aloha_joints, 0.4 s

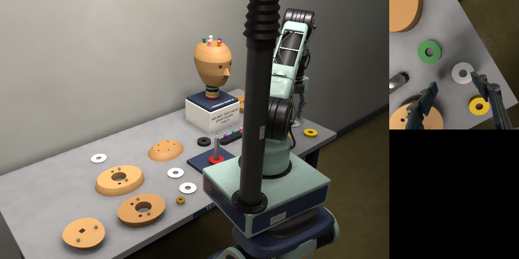R joints 53 58 5 71 -4 52 -37, 428 -466 48, 0 2 -100, -18 -98 -2, 82. Torso joints 341. Base. Camera -663 608 851, 76 -42 -50, -49 -87 -1
[0.917, 1.006, 0.084, 1.243, -0.078, 0.909, -0.641, 0.59, 0.341, 0.000, 0.000, 0.000]

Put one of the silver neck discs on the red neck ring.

[0.938, 1.065, 0.082, 1.145, -0.083, 0.938, -0.674, 0.59, 0.341, 0.000, 0.000, 0.000]
